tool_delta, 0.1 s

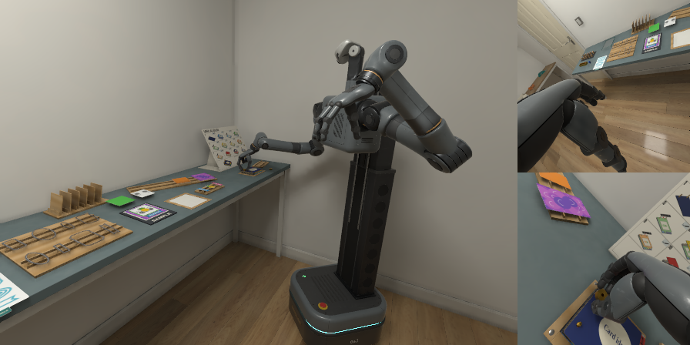R -78 422 1604, 1 100 -1, -97 1 24, 22, tips 19 27 123, 25 66 124, 6 67 124, -14 43 56. L 215 81 691, 0 100 0, 97 0 25, 96, tips 17 13 122, 29 -106 123, 6 -107 125, -18 -107 121. Base. Camera 1257, 1 27 96, 100 -3 0

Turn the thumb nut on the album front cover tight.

R500501500500500447501t499499500i500499500m500501500r500499503 L500500500 B500500500
